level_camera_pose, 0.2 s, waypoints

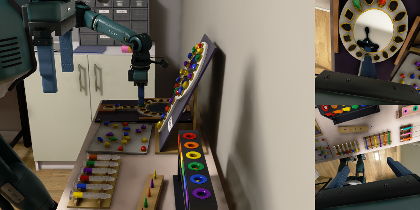R -163 168 590, 0 100 0, 1 0 -100, 110. L -55 450 1233, 0 100 0, 0 0 -100, 0. Base. Camera 1290, 0 35 94, 100 -1 0
R459542397500600500501500400110 L486613558500600500500500400000 B500500500

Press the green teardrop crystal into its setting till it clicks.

R460542398500600500501500400110 L485616559499600499500499400000
